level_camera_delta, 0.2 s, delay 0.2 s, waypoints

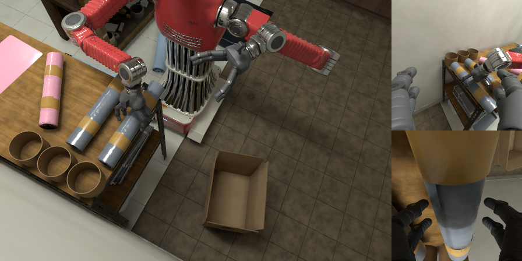R -182 1008 478, -9 93 -36, 89 -9 -45, 91, tips 18 -54 147, 18 53 147, -18 53 147, -18 -53 147. L 85 739 507, -83 33 -46, -51 -9 86, 126, tips 18 74 147, 18 -74 147, -18 -74 147, -18 74 147. Camera 1851, 6 91 40, 100 -7 0

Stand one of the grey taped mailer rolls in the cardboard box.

R500505498499500500490t500505500i500494500m500494500r500506500 L500500501500500500500
